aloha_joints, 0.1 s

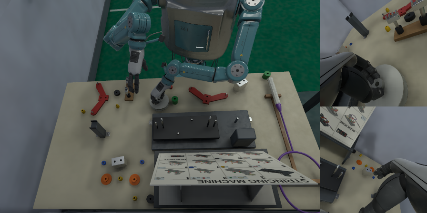R joints 84 18 -43 103 41 -116 51, 556 -110 318, 0 0 -100, 100 0 0, 96, tips 15 -12 123, 21 106 124, 4 106 125. L joints 72 9 -88 95 31 -71 61, 480 -84 41, 0 0 -100, -87 50 0, 18, tips 15 -31 124, 24 -65 125, 5 -63 125. Torso joints 248. Base. Camera 961 187 972, -41 -24 -88, -34 93 -9
[1.264, 0.152, -1.528, 1.666, 0.533, -1.235, 1.071, 0.18, 0.015, -0.031, 0.124, 0.024, -0.065, 0.125, 0.005, -0.063, 0.125, 1.473, 0.321, -0.757, 1.798, 0.724, -2.016, 0.898, 1.00, 0.015, -0.012, 0.123, 0.021, 0.106, 0.124, 0.004, 0.106, 0.125, 0.248, 0.000, 0.000, 0.000]

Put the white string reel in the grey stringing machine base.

[1.281, 0.157, -1.523, 1.683, 0.550, -1.249, 1.073, 0.03, 0.018, -0.059, 0.112, 0.022, -0.050, 0.120, 0.005, -0.050, 0.119, 1.474, 0.321, -0.756, 1.798, 0.724, -2.017, 0.898, 1.00, 0.015, -0.012, 0.123, 0.021, 0.106, 0.124, 0.004, 0.106, 0.125, 0.248, 0.000, 0.000, 0.000]
